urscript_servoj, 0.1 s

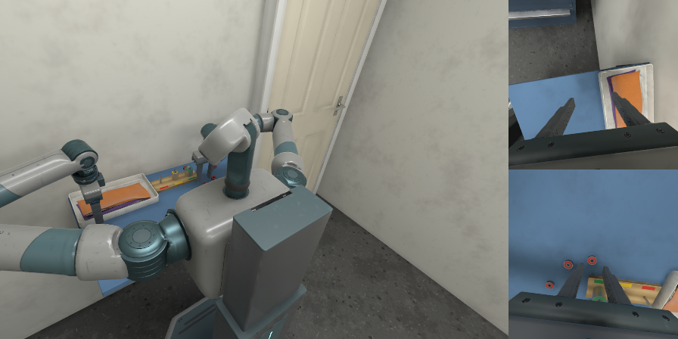R joints 98 44 -97 128 -97 84 -95, 516 -180 850, 18 0 -98, 0 100 0, 46. L joints 96 61 -82 137 92 -94 -15, 461 284 912, 17 0 -99, 99 1 17, 90. Torso joints 576. Base. Camera -339 334 1620, 59 -57 -57, -62 -77 14
servoj([1.7073, 0.7618, -1.6922, 2.2358, -1.6887, 1.4681, -1.6638]) # right
rq_move(164) # right
servoj([1.6841, 1.0723, -1.4386, 2.3844, 1.6058, -1.6447, -0.2540]) # left
rq_move(75) # left
set_torso([0.576])
set_base([0.000, 0.000, 0.0000])

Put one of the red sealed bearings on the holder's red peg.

servoj([1.6834, 0.7739, -1.7050, 2.2490, -1.7186, 1.4597, -1.6601]) # right
set_base([0.000, 0.000, -0.0003])
